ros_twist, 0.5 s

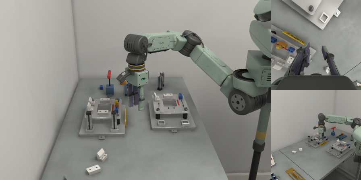R 662 64 127, -1 -1 -100, -66 75 0, 38. Base. Camera 537 1150 669, 11 -91 -40, -99 -12 -1

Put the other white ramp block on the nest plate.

twist: {linear: {x: 0.102, y: 0.199, z: -0.008}, angular: {x: 0.01, y: -0.01, z: 0.47}}
gripper: {position: 0.038}
cmd_vel: {linear: {x: 0.000, y: 0.000}, angular: {z: 0.000}}
